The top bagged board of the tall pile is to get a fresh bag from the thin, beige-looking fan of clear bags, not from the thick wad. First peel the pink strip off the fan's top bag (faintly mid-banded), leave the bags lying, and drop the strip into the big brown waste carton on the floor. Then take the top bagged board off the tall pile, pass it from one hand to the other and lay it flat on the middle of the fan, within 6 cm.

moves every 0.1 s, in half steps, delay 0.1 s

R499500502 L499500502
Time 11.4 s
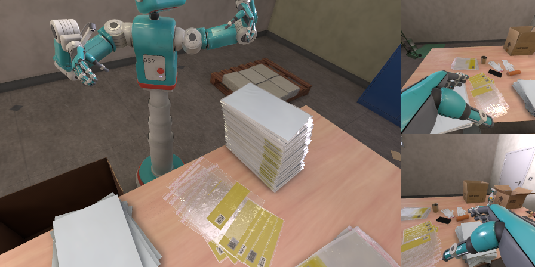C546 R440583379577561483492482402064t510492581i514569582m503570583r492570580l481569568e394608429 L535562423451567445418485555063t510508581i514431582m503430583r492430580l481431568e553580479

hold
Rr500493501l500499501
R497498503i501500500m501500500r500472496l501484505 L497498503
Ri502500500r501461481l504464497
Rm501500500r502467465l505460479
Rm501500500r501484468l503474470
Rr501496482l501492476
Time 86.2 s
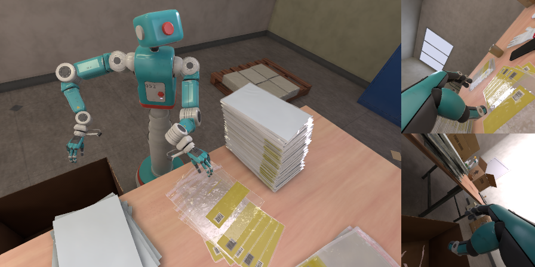C546 R390690389495593463487462408047t509503582i516559582m504559583r494526544l486526539e373635458 L519654355543583465436556553040t509494582i516444583m504444583r494474544l486475539e505654426

R501458502e504466499 L503460503e494452502
R502456501e504464499 L502458501e494450500
R503456503e502464499 L501456502e496450499
R501458504e502466501 L501458504e496452499
R501460504e504466501 L503458503e496454501
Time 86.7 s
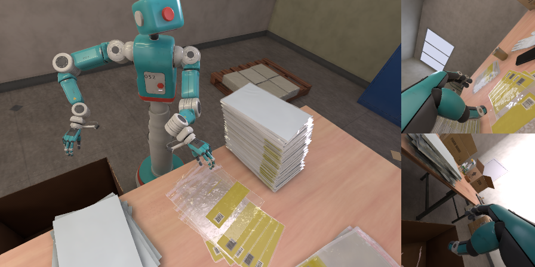C546 R390679389495593463487462408047t509503582i516559582m504559583r494526544l486526539e373625459 L519643354543583465436556553040t509494582i516444583m504444583r494474544l486475539e504642427

R501458502e504466499 L503458503e494454500
R502458501e504466499 L501458504e496454499
R503458503e504466501 L501460504e496454499
R501458504e504466501 L503460503e496452499
R501458502e504466499 L503460503e496452501
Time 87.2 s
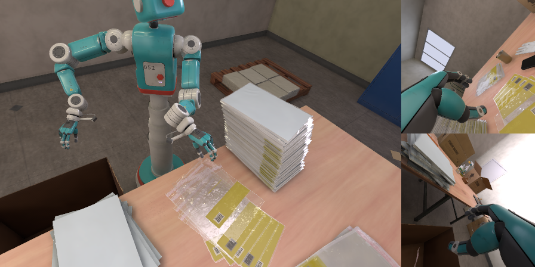C546 R390669389495593463487462408047t509503582i516559582m504559583r494526544l486526539e373615460 L519632355543583465436556553040t509494582i516444583m504444583r494474544l486475539e503631427

R502456501e504464499 L501456504e496452499
R503456503e502466499 L501456504e496452499
R501458504e502466501 L501458504e496452499
R501462504e504468499 L503460503e496452499
R502458501e504466499 L503458503e496452499
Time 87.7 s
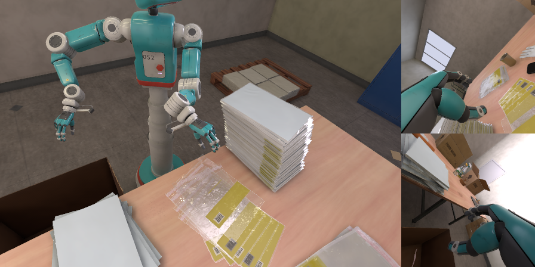C546 R390658389495593463487462408047t509503582i516559582m504559583r494526544l486526539e374605460 L519621354543583465436556553040t509494582i516444583m504444583r494474544l486475539e502619428

R502460501e504466499 L503460503e498452499
R501458504e504466501 L503460503e498452499
R501456504e502464501 L501456504e496452499
R501456504e502466501 L501456504e496452499
R502458501e504468499 L503460503e496454499
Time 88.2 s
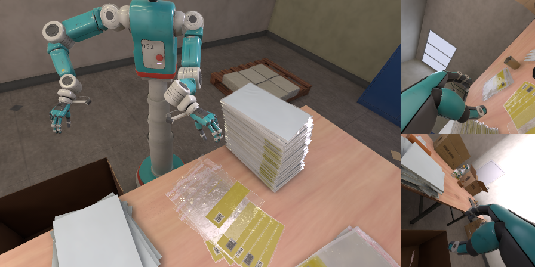C546 R390647389495593463488462408047t509503582i516559582m504559583r494526544l486526539e374595461 L519611354543583464436556553040t509494582i516444583m504444583r494474544l486475539e501608428

R503460503e504468499 L503460503e496454499
R503460503e504468501 L502460506e496454499
R501458504e504466501 L502458506e498452499
R501456504e504466501 L501456504e498450499
R503458503e504468501 L503458503e495450497
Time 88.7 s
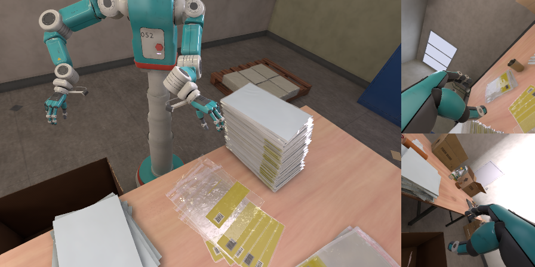C546 R390636389495593463487462408047t509503582i516559582m504559583r494526544l486526539e374586462 L519600354543583465436556553040t509494582i516444583m504444583r494474544l486475539e500597428

R503464503e506472500 L503464503e496454499
R501472504e508478500 L504472505e496458501
R501478504e506486500 L504480505e496468499
R503486503e504496501 L501488504e498480499
Re502504499 L501494504e497490497
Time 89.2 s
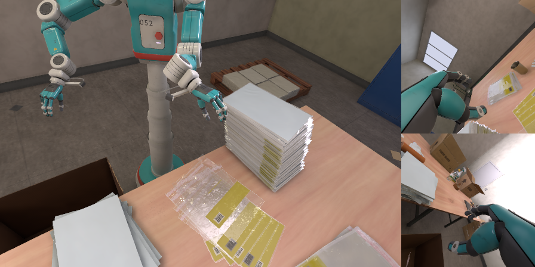C546 R390628389495593463487462408047t509503582i516559582m504559583r494526544l486526539e376578463 L519592354543583465436556553040t509494582i516444583m504444583r494474544l486475539e500587429

R501496502
hold
hold
hold
L510500514t500501500i500499500m500499500
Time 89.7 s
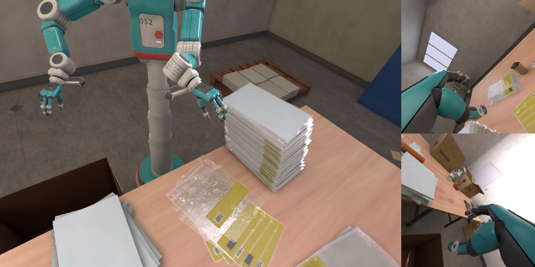C546 R390628389495593463487462408047t509503582i516559582m504559583r494526544l486526539e376578464 L519591354543583465436556553040t509494582i516444583m504444583r494474544l486475539e499586429

L518502526498502499500t500503500i500497500m500497500e519522515
R504496505 L533506546496504495500e543540533
R507494504498498501500 L545510564494506495500t500505500i500496500m500495500e563550550
R516490504495496497500 L556516581494508494500e569554569
R525484505490492495500 L561518590494510494500t500505500i500495500m500495500
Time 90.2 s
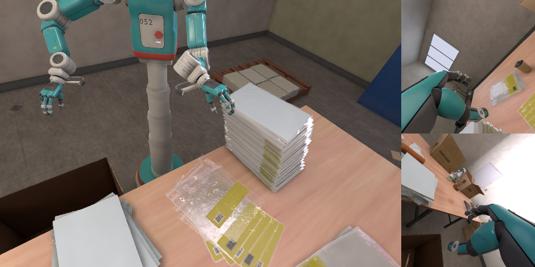C546 R391627389495592462488462408047t509503582i516559582m504559583r494526544l486526539e376578464 L526593364544581461439559553049t509498582i516440583m504440583r494474544l486475539e508594436

R537476505484488495500 L564516593491510492500
R548472506479484494500 L564516593491510492500t501505500i500495500m500495500
R554468506476482491500 L564516593493510492500
R556466506476480491500 L564518593494508494500t500504499i500496499m500496499
R558466505476480491500 L560518595494510495500
